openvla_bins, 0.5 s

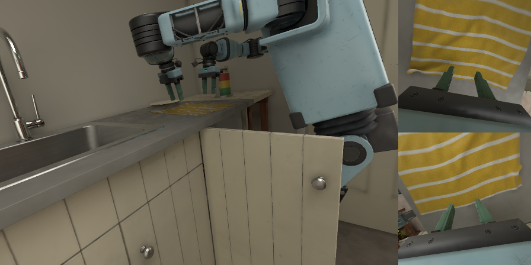R 52 -212 1076, 1 99 15, -71 -10 70, 48. L -101 -158 936, 25 88 39, 71 10 -69, 49. Base. Camera 1064, -12 -96 -26

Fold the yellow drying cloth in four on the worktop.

121 158 128 135 128 121 111 131 155 133 120 126 136 113 128 128 128
